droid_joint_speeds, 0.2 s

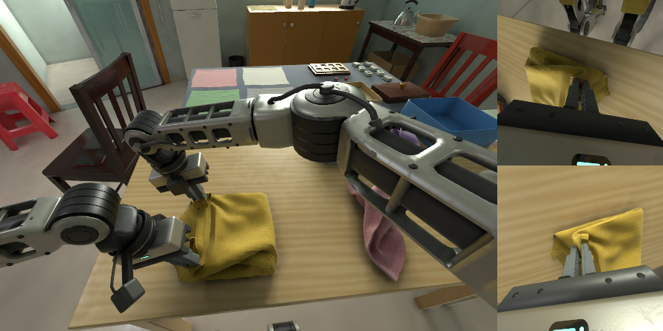R joints 85 -14 -103 61 -92 92 77, 420 84 823, 0 -26 -97, -1 -97 26, 7. L joints 52 56 -76 138 69 -69 77, 271 93 822, -1 -42 -91, 0 91 -42, 7. Torso joints 359. Base. Head -6 46. Camera 120 -8 1234, 69 -7 -72, -10 -99 0

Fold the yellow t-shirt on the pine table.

[-0.10, -0.05, -0.04, -0.11, -0.05, -0.12, -0.03, 0.95, -0.12, 0.11, -0.06, -0.05, -0.09, 0.14, -0.14, 0.95, 0.000, 0.000, 0.000, 0.00, 0.00, 0.00]
